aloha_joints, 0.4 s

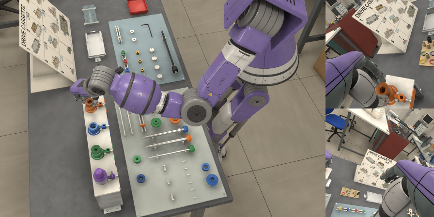R joints 120 24 -78 123 -100 102 -84, 355 3 480, 0 0 -100, 100 0 0, 96, tips 15 -12 123, 21 106 124, 4 106 125, -13 107 122. L joints 35 27 -6 87 42 -76 -20, 525 264 163, 0 0 -100, -90 43 0, 23, tips 15 -26 124, 24 -64 125, 7 -63 125, -10 -43 56. Torso joints 532. Base. Camera 191 944 1141, 6 -57 -82, -99 -11 0
[0.605, 0.468, -0.104, 1.527, 0.726, -1.321, -0.351, 0.24, 0.015, -0.026, 0.124, 0.024, -0.064, 0.125, 0.007, -0.063, 0.125, -0.010, -0.043, 0.056, 2.088, 0.426, -1.359, 2.149, -1.744, 1.787, -1.467, 1.00, 0.015, -0.012, 0.123, 0.021, 0.106, 0.124, 0.004, 0.106, 0.125, -0.013, 0.107, 0.122, 0.532, 0.000, 0.000, 0.000]

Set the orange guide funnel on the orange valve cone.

[0.605, 0.466, -0.105, 1.518, 0.726, -1.313, -0.356, 0.08, 0.016, -0.034, 0.123, 0.023, -0.060, 0.124, 0.006, -0.059, 0.124, -0.010, -0.043, 0.056, 2.087, 0.427, -1.359, 2.149, -1.744, 1.787, -1.467, 1.00, 0.015, -0.012, 0.123, 0.021, 0.106, 0.124, 0.004, 0.106, 0.125, -0.013, 0.107, 0.122, 0.532, 0.000, 0.000, 0.000]
